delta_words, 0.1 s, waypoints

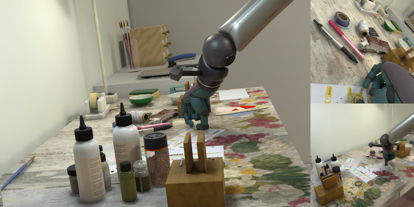R 71 301 1126, -1 100 2, -43 -2 90, 13, tips 17 26 106, 18 65 106, 6 43 73, -10 40 65, -21 39 59. Camera 300, -2 19 98, 99 12 0

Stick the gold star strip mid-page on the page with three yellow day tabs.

R down 1 tipleft 1 open 7t499495501i498506501m501500501r500500502l500500502
